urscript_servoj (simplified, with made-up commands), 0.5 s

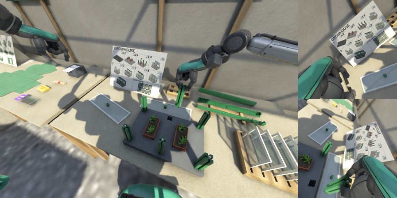R joints 105 52 -89 105 99 -58 -4, 515 -95 219, 0 0 -100, 55 84 0, 9, tips 15 29 124, 16 61 125, 7 45 63, -10 42 56, -22 42 51. L joints 66 69 -21 87 82 -91 -11, 520 440 318, 0 0 -100, -94 34 0, 19, tips 15 -23 124, 15 -70 125, 7 -44 74, -10 -40 66, -21 -39 59. Torso joints 237. Base. Head 7 37. Camera 144 10 492, 71 9 -70, 12 -99 -2
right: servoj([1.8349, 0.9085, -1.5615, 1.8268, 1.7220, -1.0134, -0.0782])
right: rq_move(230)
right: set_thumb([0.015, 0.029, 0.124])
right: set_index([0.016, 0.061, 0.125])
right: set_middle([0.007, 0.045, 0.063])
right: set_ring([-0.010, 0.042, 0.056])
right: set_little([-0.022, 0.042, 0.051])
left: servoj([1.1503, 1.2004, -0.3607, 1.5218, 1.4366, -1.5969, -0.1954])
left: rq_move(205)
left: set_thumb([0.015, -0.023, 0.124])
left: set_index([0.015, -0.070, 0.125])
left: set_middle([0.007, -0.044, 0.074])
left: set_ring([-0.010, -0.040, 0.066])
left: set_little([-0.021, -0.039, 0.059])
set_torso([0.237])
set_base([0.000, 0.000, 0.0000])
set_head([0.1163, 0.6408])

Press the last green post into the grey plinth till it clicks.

right: servoj([1.7419, 0.8844, -1.5630, 1.8766, 1.8238, -0.9813, -0.3661])
right: rq_move(255)
right: set_thumb([0.017, 0.048, 0.118])
right: set_index([0.019, 0.042, 0.118])
right: set_middle([0.007, 0.044, 0.063])
right: set_ring([-0.011, 0.042, 0.056])
left: servoj([1.1444, 1.2007, -0.3620, 1.5216, 1.4364, -1.5919, -0.1963])
left: set_little([-0.020, -0.039, 0.059])
set_torso([0.239])
set_base([0.000, 0.000, 0.0002])
